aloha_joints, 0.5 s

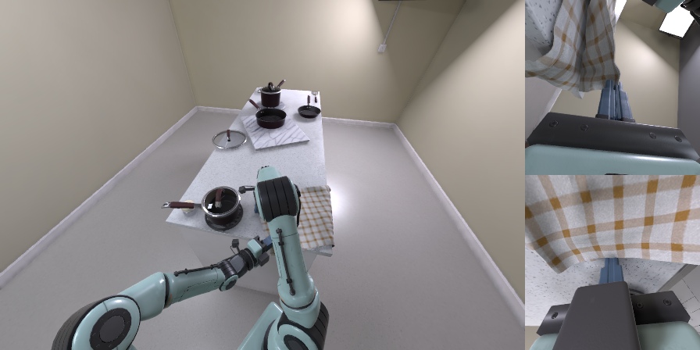R joints -11 25 -56 99 24 52 71, 354 -411 918, 11 15 -98, -81 58 0, 0. L joints -27 54 24 119 -57 -40 -88, 180 -333 990, -15 -98 -14, 9 -16 98, 2. Torso joints 332. Camera 10 -61 1623, 48 -54 -69, -75 -67 0
[-0.476, 0.945, 0.414, 2.076, -0.987, -0.702, -1.542, 0.02, -0.192, 0.444, -0.977, 1.735, 0.427, 0.904, 1.241, 0.00, 0.332]

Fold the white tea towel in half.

[-0.471, 0.976, 0.392, 2.112, -0.966, -0.785, -1.633, 0.00, -0.177, 0.458, -0.969, 1.711, 0.435, 0.918, 1.239, 0.00, 0.332]
